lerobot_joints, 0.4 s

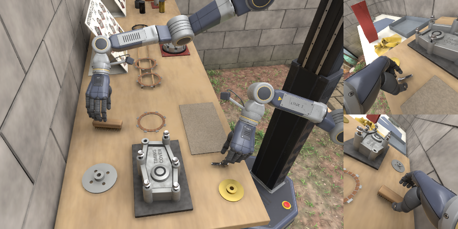R joints 33 63 -41 26 81 -72 -80, 657 -316 81, 9 12 -99, 59 80 15, 62, tips 15 9 125, 20 86 125, 4 85 125, -12 86 122, -28 88 109. L joints -44 -1 0 106 -38 -87 95, 408 57 40, 26 -23 -94, -66 -75 0, 18, tips 15 -24 125, 15 -70 126, 6 -43 74, -10 -40 66, -21 -39 59. Torso joints 672. Base. Camera 850 390 718, -42 -60 -68, -83 56 1
{"right_j1.pos": 33.4, "right_j2.pos": 63.4, "right_j3.pos": -40.6, "right_j4.pos": 26.2, "right_j5.pos": 80.8, "right_j6.pos": -71.8, "right_j7.pos": -80.2, "right_grip.pos": 65, "right_thumb_x.pos": 15.0, "right_thumb_y.pos": 8.6, "right_thumb_z.pos": 124.6, "right_index_x.pos": 20.5, "right_index_y.pos": 85.8, "right_index_z.pos": 125.4, "right_middle_x.pos": 3.9, "right_middle_y.pos": 85.4, "right_middle_z.pos": 125.4, "right_ring_x.pos": -12.3, "right_ring_y.pos": 85.9, "right_ring_z.pos": 121.7, "right_little_x.pos": -27.9, "right_little_y.pos": 87.7, "right_little_z.pos": 108.8, "left_j1.pos": -43.8, "left_j2.pos": -1.0, "left_j3.pos": -0.3, "left_j4.pos": 106.2, "left_j5.pos": -37.9, "left_j6.pos": -87.5, "left_j7.pos": 94.9, "left_grip.pos": 18, "left_thumb_x.pos": 15.0, "left_thumb_y.pos": -23.9, "left_thumb_z.pos": 124.7, "left_index_x.pos": 15.3, "left_index_y.pos": -69.9, "left_index_z.pos": 125.8, "left_middle_x.pos": 6.4, "left_middle_y.pos": -43.1, "left_middle_z.pos": 74.0, "left_ring_x.pos": -9.7, "left_ring_y.pos": -40.2, "left_ring_z.pos": 66.2, "left_little_x.pos": -21.1, "left_little_y.pos": -39.3, "left_little_z.pos": 59.1, "t1.pos": 671.8, "forward.pos": 0.0, "left.pos": 0.0, "turn_left.pos": 0.0}

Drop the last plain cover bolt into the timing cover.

{"right_j1.pos": 33.4, "right_j2.pos": 63.0, "right_j3.pos": -40.5, "right_j4.pos": 26.5, "right_j5.pos": 80.6, "right_j6.pos": -71.3, "right_j7.pos": -79.8, "right_grip.pos": 65, "right_thumb_x.pos": 15.1, "right_thumb_y.pos": 8.3, "right_thumb_z.pos": 124.6, "right_index_x.pos": 20.5, "right_index_y.pos": 86.1, "right_index_z.pos": 125.2, "right_middle_x.pos": 3.9, "right_middle_y.pos": 85.2, "right_middle_z.pos": 125.3, "right_ring_x.pos": -12.4, "right_ring_y.pos": 85.7, "right_ring_z.pos": 121.7, "right_little_x.pos": -27.9, "right_little_y.pos": 87.7, "right_little_z.pos": 108.7, "left_j1.pos": -43.7, "left_j2.pos": -1.1, "left_j3.pos": -0.2, "left_j4.pos": 105.9, "left_j5.pos": -37.9, "left_j6.pos": -87.2, "left_j7.pos": 94.9, "left_grip.pos": 19, "left_thumb_x.pos": 14.9, "left_thumb_y.pos": -24.0, "left_thumb_z.pos": 124.7, "left_index_x.pos": 15.4, "left_index_y.pos": -69.0, "left_index_z.pos": 125.7, "left_middle_x.pos": 6.3, "left_middle_y.pos": -43.3, "left_middle_z.pos": 73.6, "left_ring_x.pos": -9.8, "left_ring_y.pos": -40.3, "left_ring_z.pos": 66.3, "left_little_x.pos": -21.0, "left_little_y.pos": -38.8, "left_little_z.pos": 59.3, "t1.pos": 671.7, "forward.pos": 0.0, "left.pos": 0.0, "turn_left.pos": 0.0}
